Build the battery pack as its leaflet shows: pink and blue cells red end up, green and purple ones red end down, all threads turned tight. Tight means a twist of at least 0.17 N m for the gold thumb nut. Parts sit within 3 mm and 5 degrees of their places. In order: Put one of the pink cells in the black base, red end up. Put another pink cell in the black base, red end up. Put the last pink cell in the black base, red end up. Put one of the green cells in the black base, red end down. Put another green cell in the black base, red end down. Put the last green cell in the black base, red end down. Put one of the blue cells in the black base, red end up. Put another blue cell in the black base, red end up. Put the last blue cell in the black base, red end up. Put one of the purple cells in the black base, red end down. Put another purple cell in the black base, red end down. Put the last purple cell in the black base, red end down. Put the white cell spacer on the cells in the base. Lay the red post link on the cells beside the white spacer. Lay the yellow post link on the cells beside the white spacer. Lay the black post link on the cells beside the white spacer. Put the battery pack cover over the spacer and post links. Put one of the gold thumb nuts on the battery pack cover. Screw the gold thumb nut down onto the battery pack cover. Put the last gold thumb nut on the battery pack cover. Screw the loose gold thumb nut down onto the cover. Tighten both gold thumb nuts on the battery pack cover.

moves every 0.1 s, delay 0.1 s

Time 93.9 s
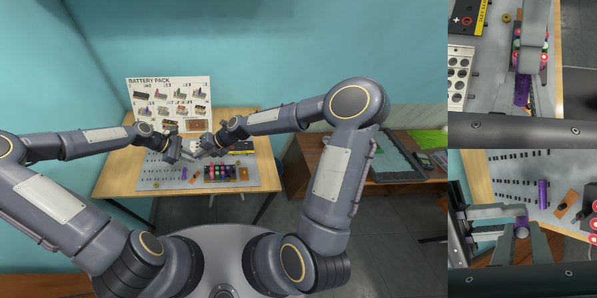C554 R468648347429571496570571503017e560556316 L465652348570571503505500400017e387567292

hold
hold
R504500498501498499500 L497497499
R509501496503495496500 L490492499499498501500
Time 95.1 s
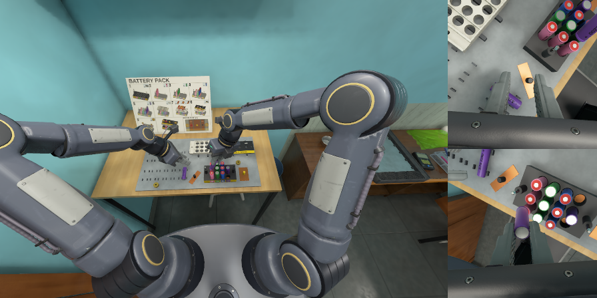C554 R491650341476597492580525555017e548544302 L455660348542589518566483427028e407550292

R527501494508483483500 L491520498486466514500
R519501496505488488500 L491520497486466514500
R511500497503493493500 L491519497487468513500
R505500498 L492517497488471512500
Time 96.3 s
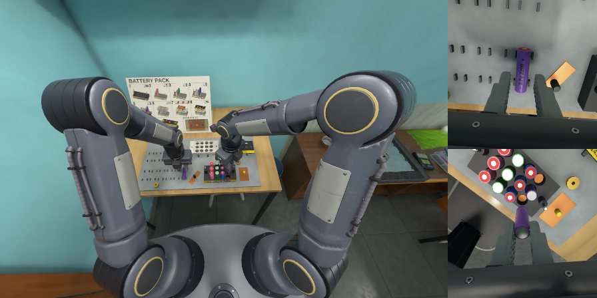C554 R501651339500600500568500574017e545541298 L448675346500600500600500504028e440549306

R500504499 L500503499
R500514499501500500500 L500509499
R500524499 L500514499
R500531500 L500517499
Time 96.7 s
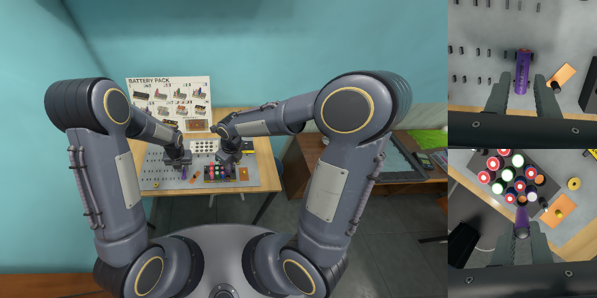C554 R501657339500600500568500573017e542543301 L448678347500600500600500504028e440551309

R500531500 L500516499
R500527499 L500514499
R500521498 L501509499
R501517498 L501503499
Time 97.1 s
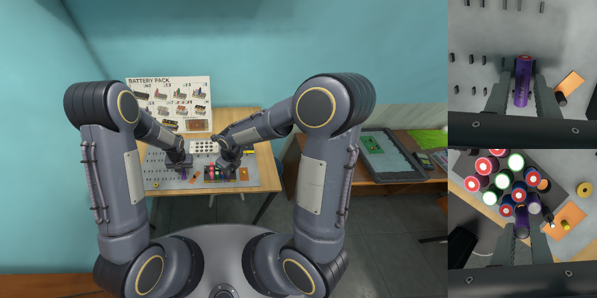C554 R501668339500600500568500573017e537548307 L448684346500600500600500504028e441555313

R501512499
R500505499500500501500
R500501499
hold
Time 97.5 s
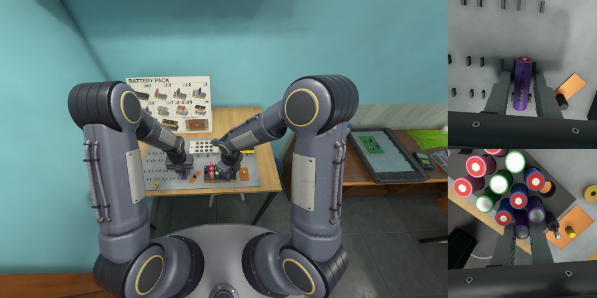C554 R501672339499600501568500574017e536549309 L448684346500600500600500504028e441555313

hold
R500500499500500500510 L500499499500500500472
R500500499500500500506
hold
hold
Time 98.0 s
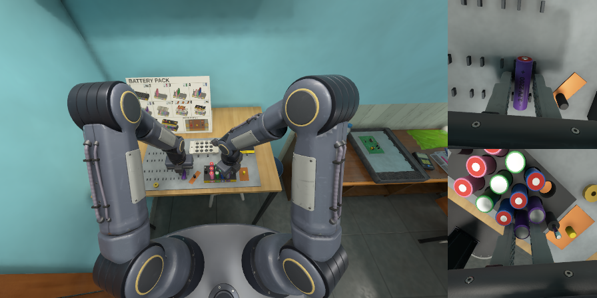C554 R501672339499600500568500574023e536549309 L448684346500600500600500504017e441555313

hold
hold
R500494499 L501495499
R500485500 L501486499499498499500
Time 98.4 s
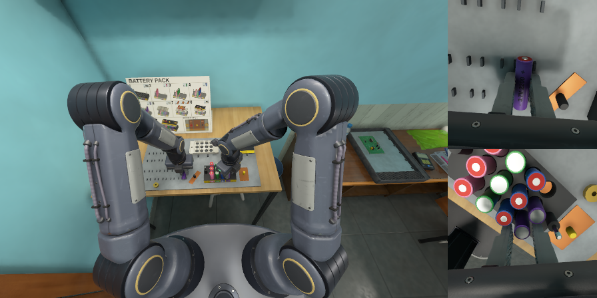C554 R501671338499600500568500574023e536549308 L448684346500600500600500504017e441555312

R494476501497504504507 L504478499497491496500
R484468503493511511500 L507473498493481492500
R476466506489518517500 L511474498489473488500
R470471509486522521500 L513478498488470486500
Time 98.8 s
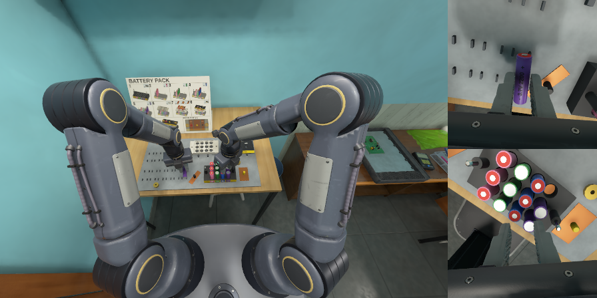C554 R495659340485599493576516562030e546547307 L451674346511599492595491529014e435551308

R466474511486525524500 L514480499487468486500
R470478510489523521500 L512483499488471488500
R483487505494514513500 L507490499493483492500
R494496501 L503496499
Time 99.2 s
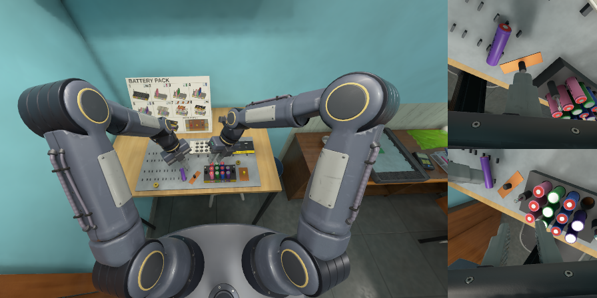C554 R484651344455589487582546533030e554550309 L455667346532594485575484564000e429551306

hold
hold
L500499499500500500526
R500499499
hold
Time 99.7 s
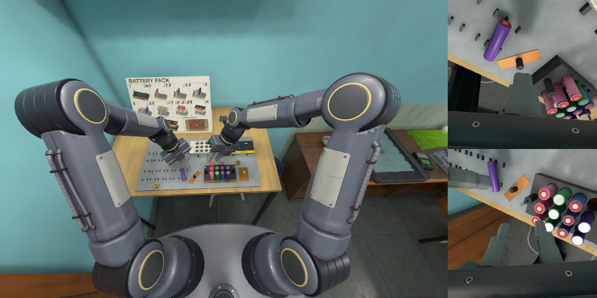C554 R483651344455588487582547533030e554550310 L456667346533593485575484564000e429551306

hold
hold
hold
L500499499
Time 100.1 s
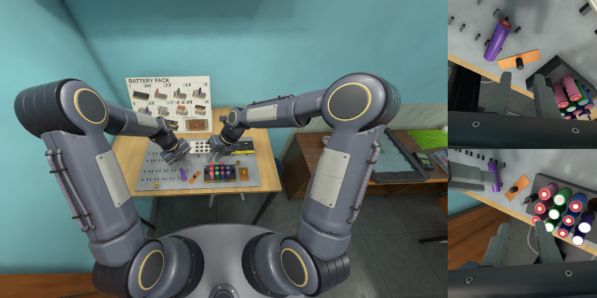C554 R483651344455588487582547533030e554550310 L456667346533593485575484564026e429551306

L499494499502502502500
L496490499504505505500
L491498499510510511500
L487511500515516516500
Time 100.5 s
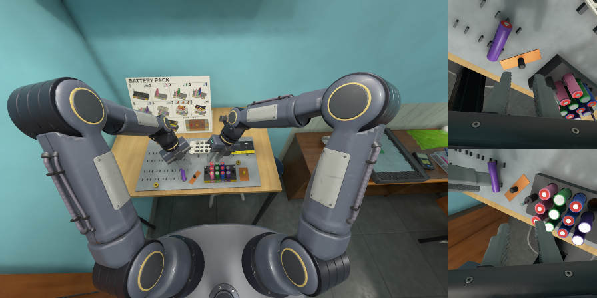C554 R483651344455588487582547533030e555550310 L454665346524597490581486557026e431548303

L485518500517519518500
L485518500516518518500
L488514500513514514500
L493508500509509509500
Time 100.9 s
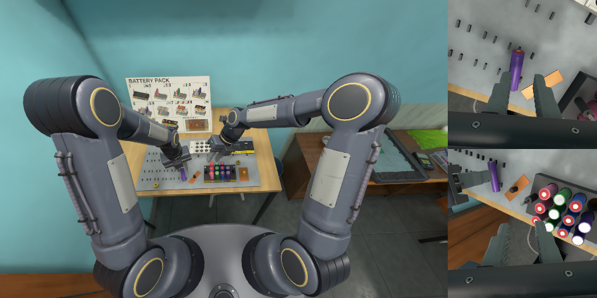C554 R483651344455588487582547533030e554550310 L447673346499599511595498531026e442546302

L496504500505505505500
hold
hold
hold
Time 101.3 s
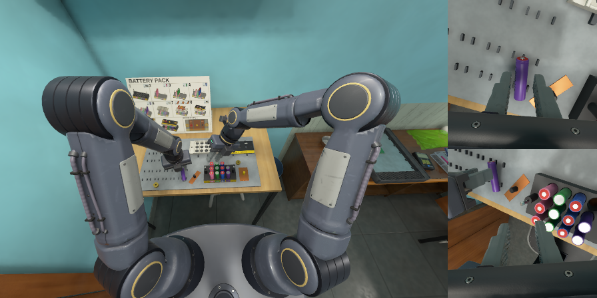C554 R483651344455588487582547533030e554550310 L447674346496599514596500529026e445546302

hold
hold
L499500499
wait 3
L500505499500499500500
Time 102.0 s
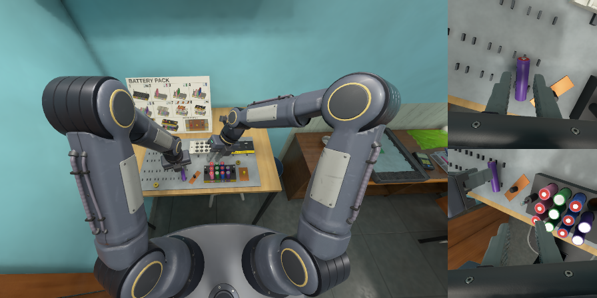C554 R483651344455588487582547533030e554550310 L446674346496599514596500529026e445546303

L500511499499498500500
L500516499
L501517499
L500514499
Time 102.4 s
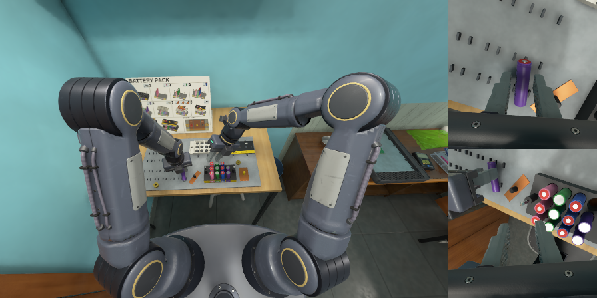C554 R483651344455588487582547533030e554550310 L446680346496599512595500530026e447550308

L500510500
L500506499
L501502499
hold
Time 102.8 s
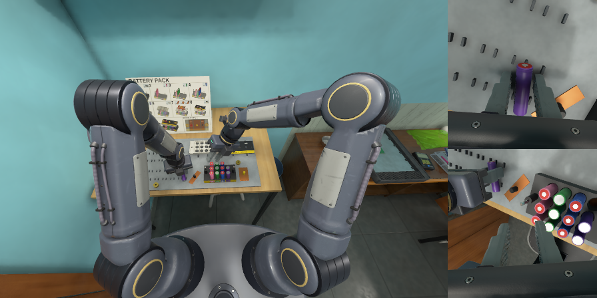C554 R483651344455588487582547533030e554550310 L447683346496599512595500530026e447552310

hold
hold
hold
L500499499501500500474
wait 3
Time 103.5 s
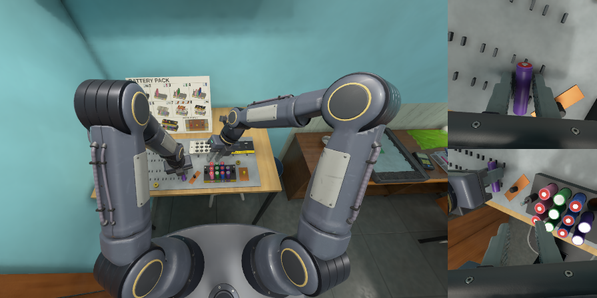C554 R483651344455588487582547533030e554550310 L446683346496599513595500530017e448552310

hold
hold
R498497500499503502500 L500495500499500500500
R492494502498507506500 L500487499499499499500
R485489506497512511500 L503480499497494496500
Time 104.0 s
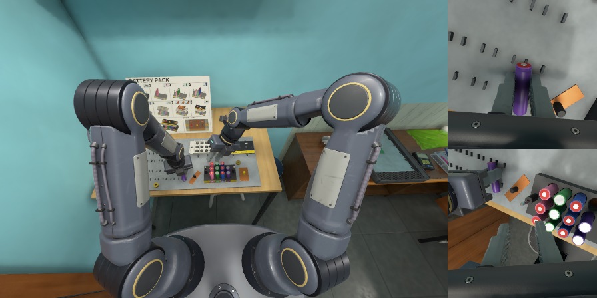C554 R482650345451586488582550528030e555550310 L446681346496599512595500531017e446551308

R479483509495517516500 L508475498494486491500
R479482510494517517500 L511475498490478486500
R484486507496514513500 L513479498488475483500
R490492504498509508500 L514481499487473481500
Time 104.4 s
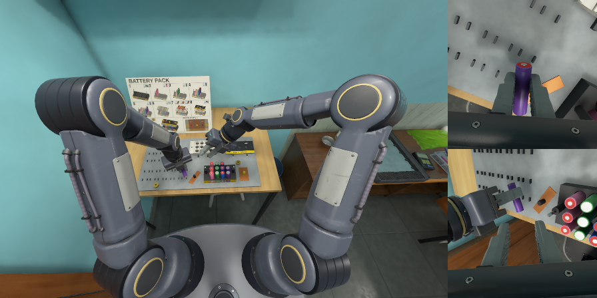C554 R474643349432573495573568506030e562553311 L451671346513599501582489557017e435547303

R496496501499504504500 L514482499487473481500
L514481500487473481500
L514481500488473482500
L514481501488472482500
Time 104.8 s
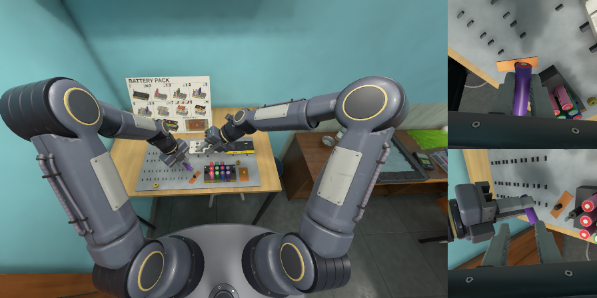C554 R473642349429571497571571503030e563553312 L457664346540591493549485586017e426548302

L515481501487472481500
L514481502487473482500
L512483502489477484500
L509486501492482487500
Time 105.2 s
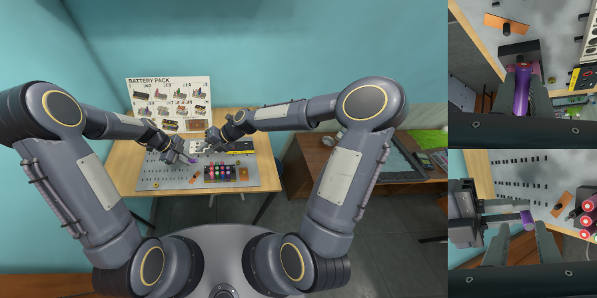C554 R473642349429571497571571503030e563553312 L462657347562579497513493599017e420549300

L506490501494487491500
L504494500497492495500
L502498499499497498500
hold
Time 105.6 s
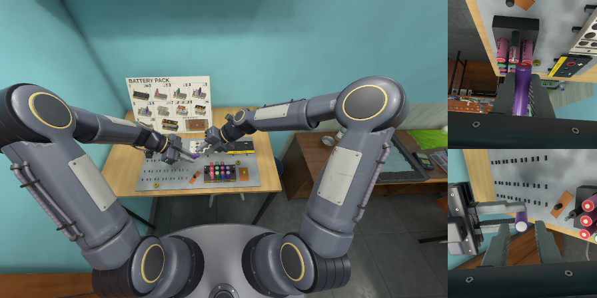C554 R473642349429571497571571503030e563553312 L464653348571571503495500600017e418549299

hold
R494505498 L500499499
R488510498
R486512498500499499500
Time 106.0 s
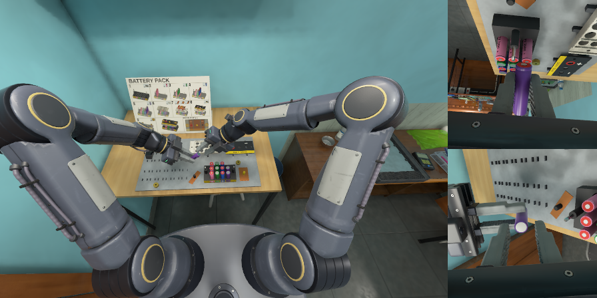C554 R470645349429571497571571503030e561555314 L464653348571571503496500600017e417549299

R489510499500500499470
R493506499
hold
hold
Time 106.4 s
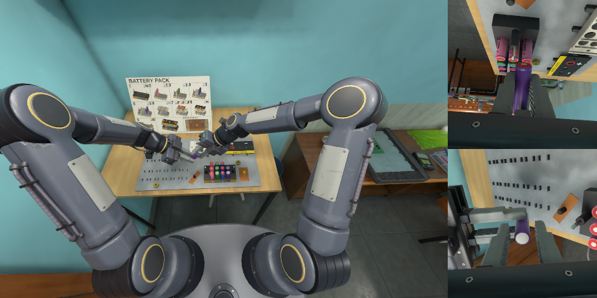C554 R467648349430571497571570503020e558557316 L464653348571571503496500600017e418549299

hold
R501499499
L500499499500500500511
hold
hold
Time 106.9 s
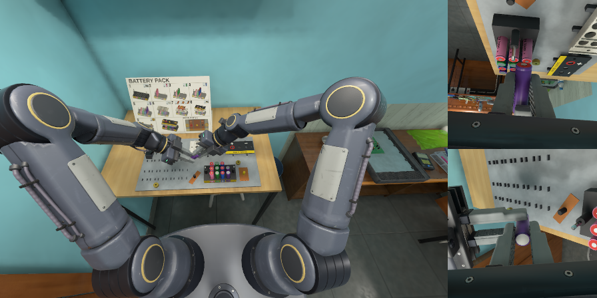C554 R467648349430571497571570503017e558556316 L464653348571571503496500600017e418549299

hold
R501499499 L500499499
R506500500499503497500 L495494500503502500500
R511501501498507493500 L489488501507505501540
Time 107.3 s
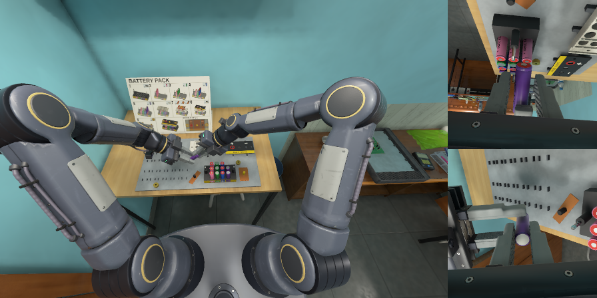C554 R467648349430572497572570502017e558556315 L464653348571571503496500600028e417549298

R518502501496512487500 L487488504512513505540
R526503502494517482500 L489493507517522509540
R533503504492521479500 L493498511520528513538
R536504504491523477500 L496501512520530516500
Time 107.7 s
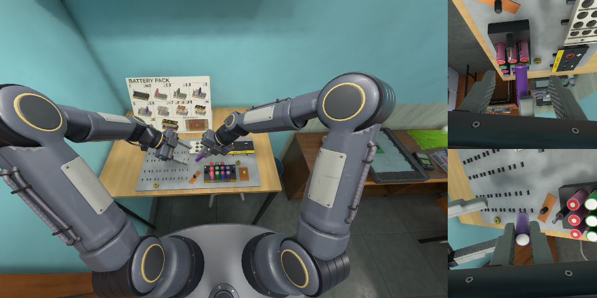C554 R476649350446584504583553483017e547546305 L459649350565576502520481596078e418547296

R539503504491524476500 L498503512521531518500
R539502503492524475500 L498504512520530518500
R536502501492522477500 L497503513519529519500
R531501501493520480500 L496503514519529520500
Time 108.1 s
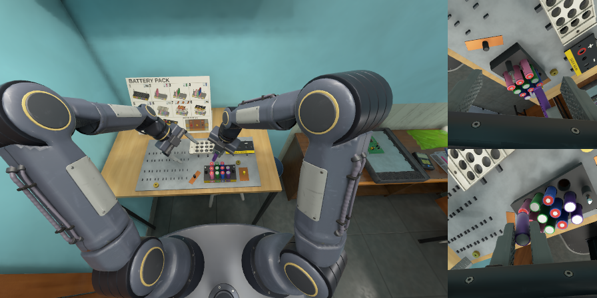C554 R492650352480598505583520449017e532542297 L457651356544590502565467568094e424546297

R523501500495514485500 L497503514518529520500
R515500500497509490500 L497503514517529520500
R508500499498505495500 L497502514516529520500
L498501514514531519500
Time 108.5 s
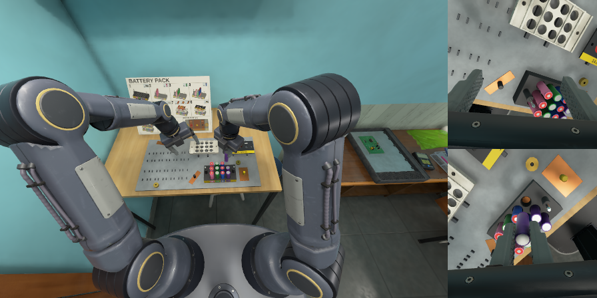C554 R500651353499600500574501433017e525543296 L455652362519597513594478526094e431544297

L499501514510534515500
L500501514505537511500
L500502513501538509500
L501502513500540508500
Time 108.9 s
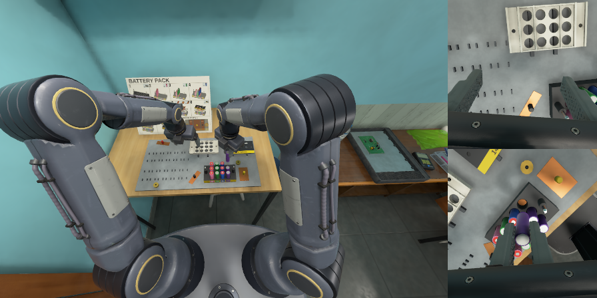C554 R500651352500600500574500432017e525543296 L455653369507598518594499466094e432546301

L501502512499540508500
L500501511498540508500
L500501511496540508500
L501502511496540507500
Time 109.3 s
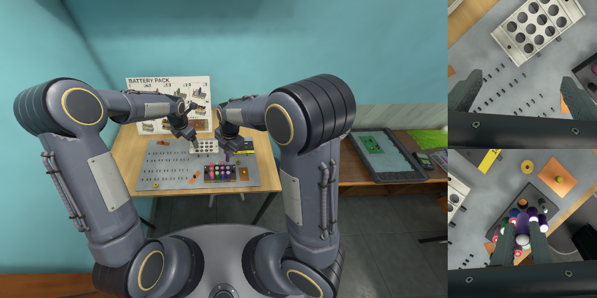C554 R500651352500600500574500432017e525543296 L455654374505599512565506424094e429552308

L501502511495539506500
L500501509494534505500
L500501507495526504500
L500500504497518502500
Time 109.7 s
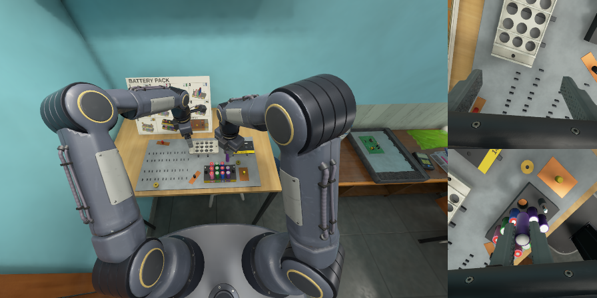C554 R500651352500600500574500432017e525543296 L455655379500600501513501401094e428559314

L501499501499509501500
hold
L501500499500500500500
hold
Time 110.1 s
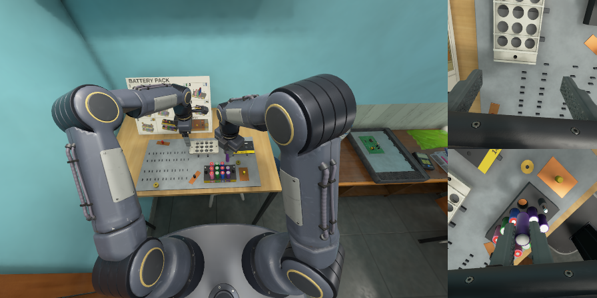C554 R500651352500600500574500432017e525543296 L455655380500600500504500400094e428560315

R501501500 L500498499
R501509500 L502493500
R501519499 L505491501
R501529499 L513505503
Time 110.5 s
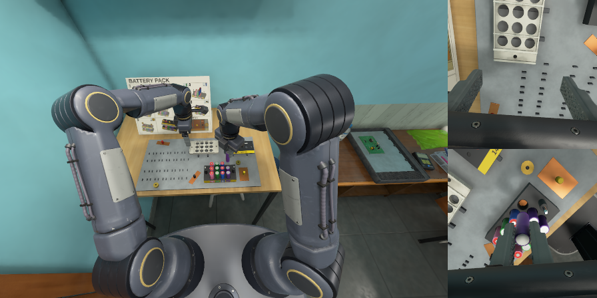C554 R501654353500600500574500432017e524545298 L456654380500600500505500400094e429560315

R501533499 L521524505
R501529500 L523534506
R500523499 L522534505
R500518499 L517525504
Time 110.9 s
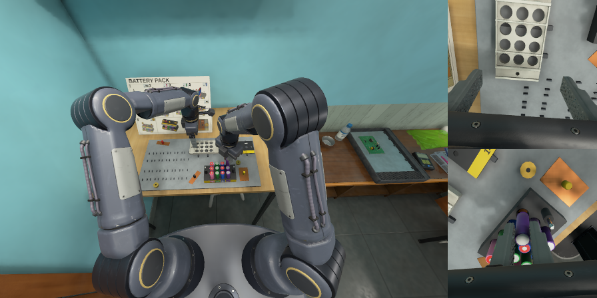C554 R501668352500600499574500432017e520550304 L464666382500600500505500400094e434567322

R500516499 L512516502
R501509499 L505507501
L502502500
hold
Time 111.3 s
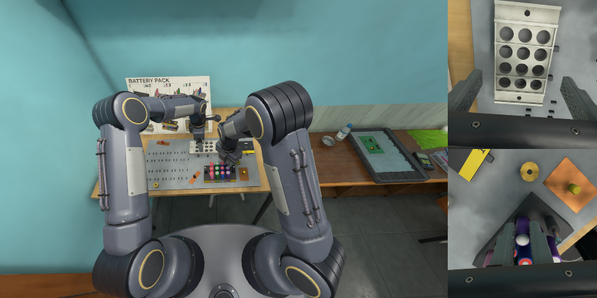C554 R501672352500600500574500432017e519552306 L468670384500600500505500400094e437570324

hold
R500499499500500500510
R500499499500500500506
hold
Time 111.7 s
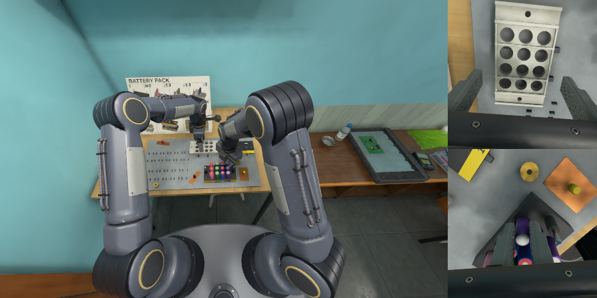C554 R501672352500600500574500432027e519552306 L468670384500600500505500400094e437570324

hold
hold
L500499499
R501498499 L501500499
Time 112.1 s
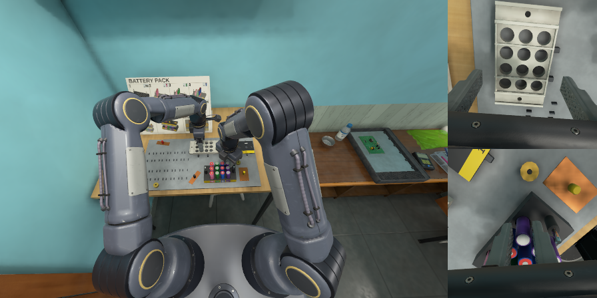C554 R501672352500600500574500432023e519552306 L468670384500600500505500400094e437570324

R501490499 L504504499
R503480499500498500500 L507509499
R513470497501490500500 L506518499
R527466495501481500500 L503524499
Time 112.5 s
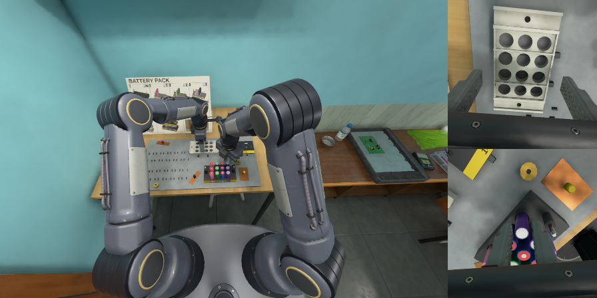C554 R503665352500600500578500437023e523548302 L470675384500600500505500400094e439572326

R540474494500472500500 L501522499
R549485493499465499500 L500516499
R548492492500465499500 L500508499
R545493492500467500500
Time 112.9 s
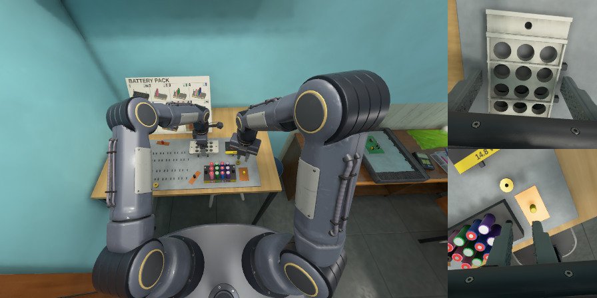C554 R524656349500600500599500484023e541542298 L470682383500600500505500400094e439577328

R533495494500476500500
R521497496500484499500
R511498498500492499500
hold
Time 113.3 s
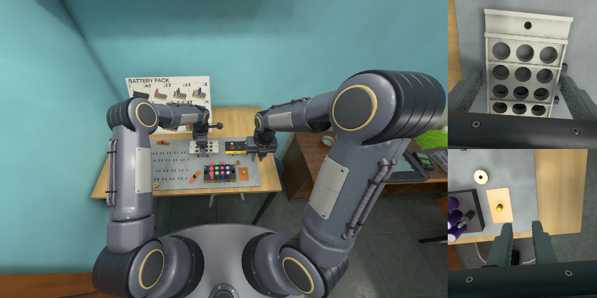C554 R532655348500600500600500504023e550540296 L470682383500600500505500400094e439576328

R500499499500500500500
hold
L500499499500501500460
L500500499500501500460
L500500500500500500460
hold
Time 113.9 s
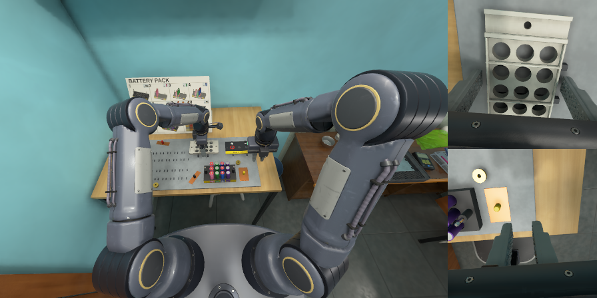C554 R532655348500600500600500505023e550540296 L470682384500600500504500400086e439577328

L500499499500500500460
L500499498500500500490
L500497499500500500490
L500490499500500500490
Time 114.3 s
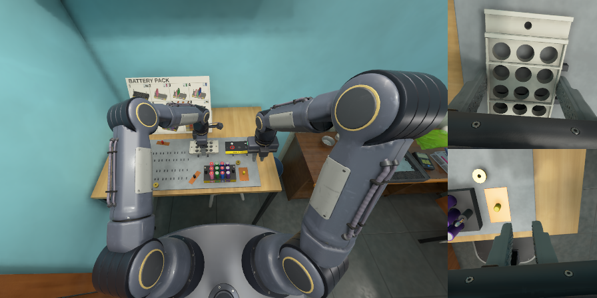C554 R532655348500600500600500504023e550540296 L470682383500600500504500400080e439577328

L501480497
L506470487
L513464475
L521466461
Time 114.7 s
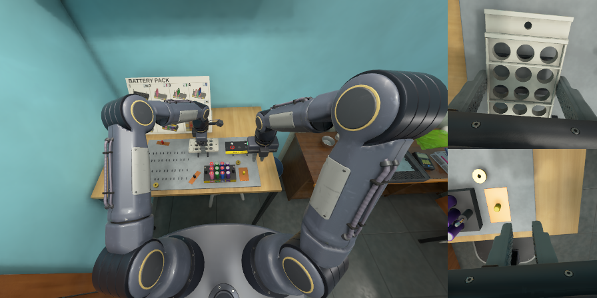C554 R532655348500600500600500504023e550540296 L472671379500600500504500400080e439568323

L526474452
L528479448
L529479447
L527482451
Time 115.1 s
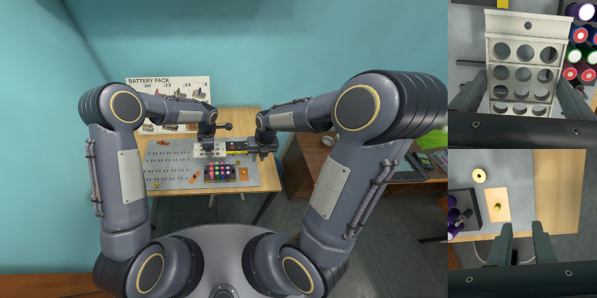C554 R532655348500600500600500504023e550540296 L482662360500600500504500400080e442554312

L523487457
L515499471
L507509486
L502509495
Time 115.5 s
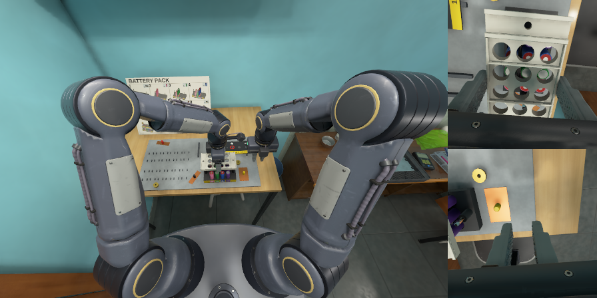C554 R532655348500600500600500504023e550540297 L491659346500600500504500400080e445550308

hold
hold
hold
hold
L500505499
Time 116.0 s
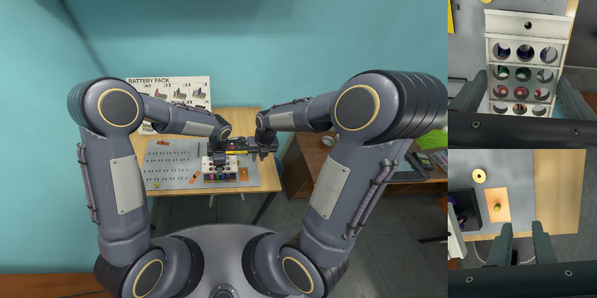C554 R532655348500600500600500504023e550540296 L491661345500600500504500400080e445550308

L500509499
L499511499
L499510500
L500510499
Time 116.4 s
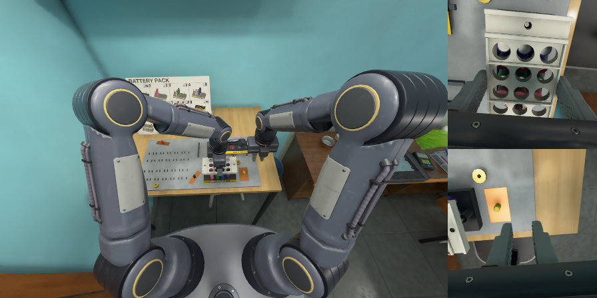C554 R532655348500600500600500504023e550540296 L491665345500600500504500400080e447552310

L500510499
L500510499
L500509499
hold
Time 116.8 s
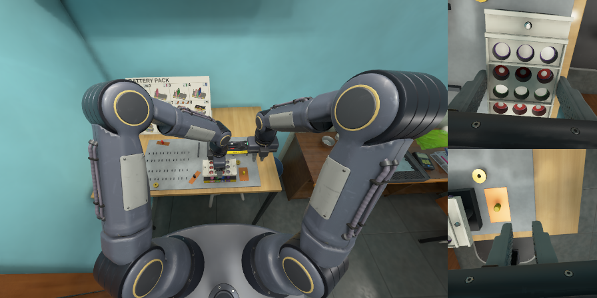C554 R532655348500600500600500504023e550540296 L491669345500600500504500400080e448554312

hold
L499499499
hold
hold
